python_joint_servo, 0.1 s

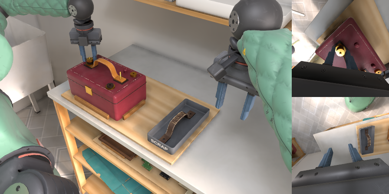R joints 123 73 -86 125 -60 113 -131, 503 -381 312, 0 0 -100, -16 99 0, 50. L joints 111 65 -88 137 111 -98 -61, 494 252 171, 0 0 -100, 71 -71 0, 32. Torso joints 475. Camera 62 -595 708, 51 59 -63, 75 -66 -1
right.servo_j([2.150, 1.275, -1.497, 2.178, -1.046, 1.967, -2.281])
right.gripper.move(0.050)
left.servo_j([1.940, 1.131, -1.532, 2.390, 1.944, -1.706, -1.072])
left.gripper.move(0.032)
torso.move(0.475)

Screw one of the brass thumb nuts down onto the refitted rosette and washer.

left.servo_j([1.976, 1.132, -1.574, 2.388, 1.950, -1.692, -0.589])
